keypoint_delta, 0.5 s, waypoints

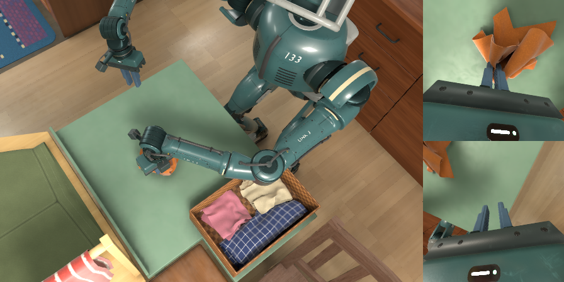R -202 1121 721, 17 96 -22, -90 24 36, 21. L -110 1184 449, 0 100 0, 79 0 61, 6. Base. Camera 1212, 4 91 42, 100 -4 0

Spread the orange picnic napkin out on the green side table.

R500500500501501501501501500 L500496499510500508492500493
